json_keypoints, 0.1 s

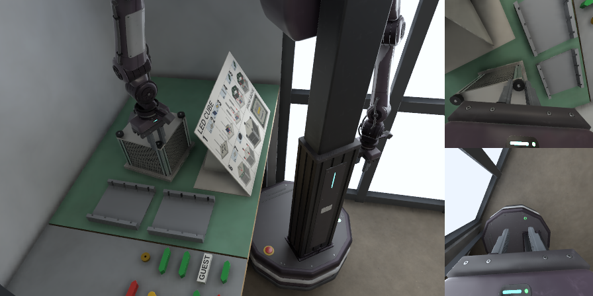R -41 -258 591, 0 0 -100, -100 0 0, 40. L 57 512 986, 0 0 -100, -41 91 0, 25. Base. Camera -733 555 1724, 66 -21 -72, -38 -92 -8
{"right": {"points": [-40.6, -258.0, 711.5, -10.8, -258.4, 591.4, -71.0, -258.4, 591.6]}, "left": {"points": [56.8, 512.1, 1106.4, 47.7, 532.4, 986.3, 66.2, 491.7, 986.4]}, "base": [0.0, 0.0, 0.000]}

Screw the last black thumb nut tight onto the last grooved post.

{"right": {"points": [-40.4, -258.3, 711.5, -10.6, -258.5, 591.4, -70.8, -258.5, 591.6]}, "left": {"points": [57.0, 512.3, 1106.7, 53.4, 522.1, 986.6, 60.9, 502.0, 986.7]}}
